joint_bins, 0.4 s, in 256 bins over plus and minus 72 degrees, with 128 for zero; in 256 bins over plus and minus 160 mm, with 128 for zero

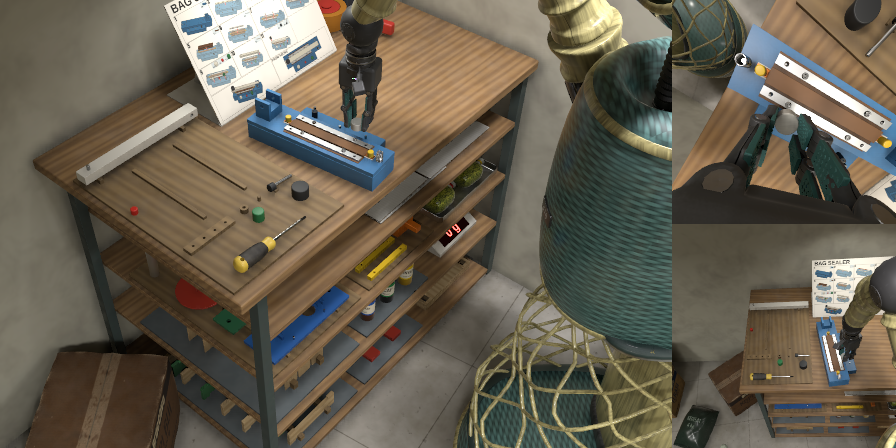R joints 153 0 -24 130 26 -27 67, 526 -391 109, 0 1 -100, 93 -37 0, 26. Torso joints 580. Base. Camera 601 1130 1276, -1 -71 -70, -100 1 0

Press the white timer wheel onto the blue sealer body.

125 134 125 131 132 136 130 41 128 128 128 128
